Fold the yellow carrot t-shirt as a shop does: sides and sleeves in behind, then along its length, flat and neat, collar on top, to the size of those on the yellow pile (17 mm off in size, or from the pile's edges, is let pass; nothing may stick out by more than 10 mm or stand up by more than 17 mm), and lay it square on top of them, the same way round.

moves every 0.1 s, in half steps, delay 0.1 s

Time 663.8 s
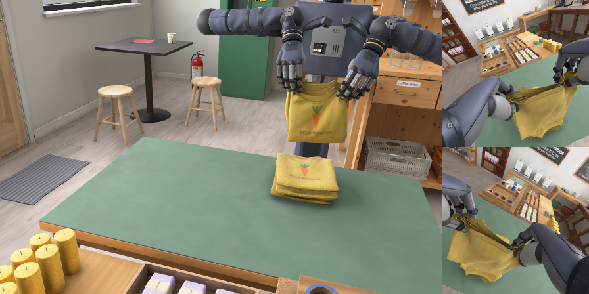C524 R559570515518598488470494405000t508548621i519556626m502562628r487550622l472551609e491534590 L589570505463593506530506595000t512458623i522444626m505442627r488451622l472450609e692550531

R480502452490500503500 L481502454490500503500
R480504450489500504500e504502494 L480504450489500504500
R479506448486500502500 L479506448487500504500
R478506446486500502500 L478506446487500504500e482506495
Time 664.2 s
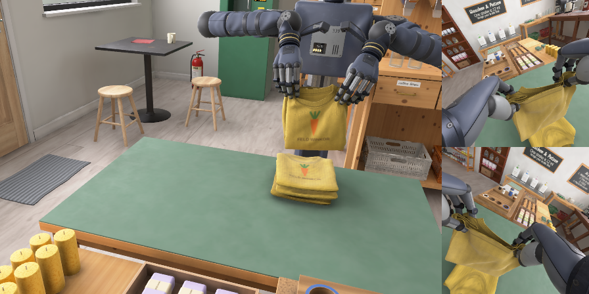C524 R555571504515597481470487405000t508548621i519556626m502562628r487550622l472551609e492536588 L584571495461592499530513595000t512458623i522444626m505441627r488451622l472450609e688552530

R476506447487500504500 L478506446487498504500e482504495
R478508446487500504500 L479506448485498505500l500501500e480510496
R480510450487500504500 L481510449485500505500i497523489e482512497
R481512454485500505500 L482512451487500504500
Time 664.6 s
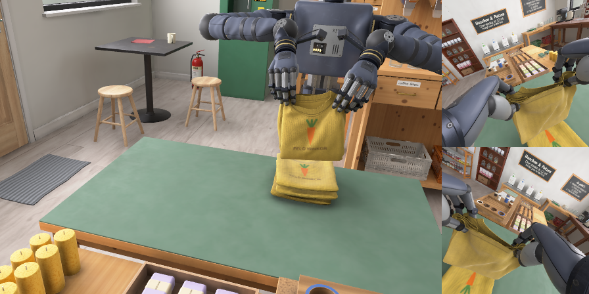C524 R550572493513595473471478407000t508548620i519556626m502562628r487550622l472551609e494538586 L580572484458591492529522593000t512458623i522444626m505441627r488451622l472450609e684553529

R482512457487500504500 L484512457487500506500
R485512461489500504500 L483512461489500506500
R486512464489500504500 L486512464489498504500
R488510468489500504500 L490510468490498503500
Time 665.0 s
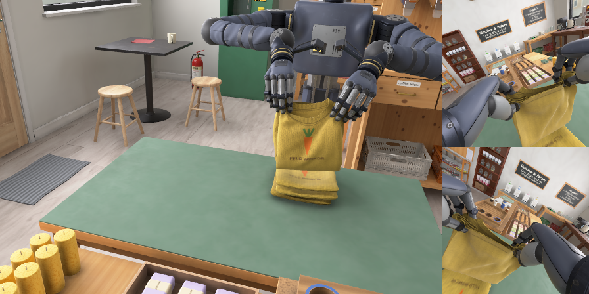C524 R546575482510593464472468410000t508548620i519556626m502562628r487550622l472551609e496542584 L575576472455588483529533590000t512457623i522444626m505441627r488451622l472451609e680556528

R489510474490500501500 L491510473492500502500
R493508479492500501500 L493508479492500502500
R494506483494500502500 L494506483492500502500
R493506485496500501500 L496504487
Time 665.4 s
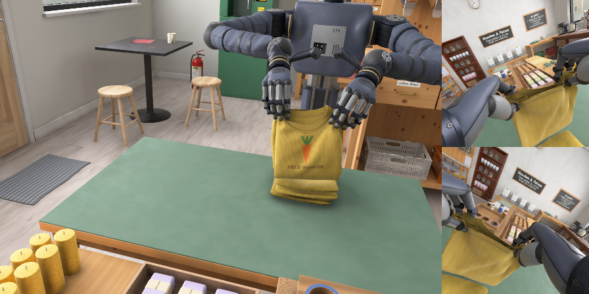C524 R544578476509590458472462412000t508548620i519556626m502562628r487550622l472551609e497545583 L574578466454586478528538588000t512457623i522444626m505441627r488451622l472451609e677558528

R494506489496500501500 L494504489496500501500
R495504491496500501500 L495504491496500501500
R498502494 L498502494
R499500498498500501500 L501500497498498501500
